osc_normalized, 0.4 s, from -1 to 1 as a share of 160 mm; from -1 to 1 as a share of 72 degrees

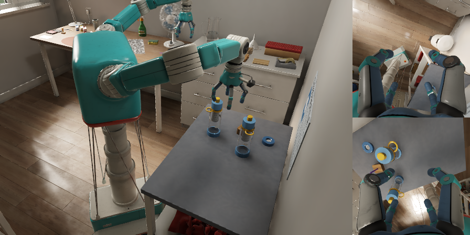R 439 -360 298, 0 -1 -100, -91 41 0, 90, tips 0 -51 123, 51 0 124, 0 52 123, -52 0 123. L 491 302 352, 0 0 -100, 95 32 0, 93, tips 0 53 123, 54 0 123, 0 -53 123, -53 0 123. Base. Camera -20 -1099 810, 26 77 -58, 95 -31 1

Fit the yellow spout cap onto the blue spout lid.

[-0.062, 0.016, 0.032, 0.000, 0.000, 0.000, -0.43, 0.000, 0.000, 0.000, 0.000, 0.000, 0.000, 0.000, 0.000, 0.000, 0.000, 0.000, 0.000, 0.000, 0.000, 0.000, 0.000, 0.000, 0.000, -0.49, 0.000, 0.000, 0.000, 0.000, 0.000, 0.000, 0.000, 0.000, 0.000, 0.000, 0.000, 0.000, 0.000, 0.000, 0.000]
